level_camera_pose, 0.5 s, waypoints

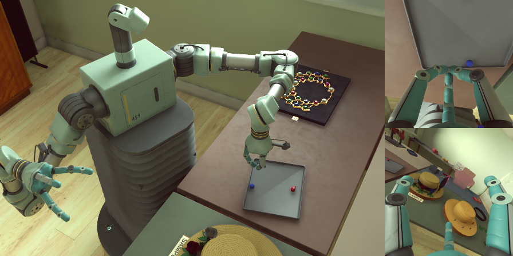R -388 929 764, 90 7 -44, -44 -5 -90, 142, tips 0 -82 147, 71 41 147, -71 41 147. L 164 1158 1043, 0 100 1, 22 1 -98, 5, tips 0 10 146, 9 -5 147, -10 -6 147. Base. Camera 1222, -4 68 73, 100 6 0
R403732441590507456456495410142t500500500i500500500m500500500 L541789511500600501522501402005t500500500i500500500m500500500 B500500500

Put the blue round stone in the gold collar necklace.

L536792497500600500524500403004
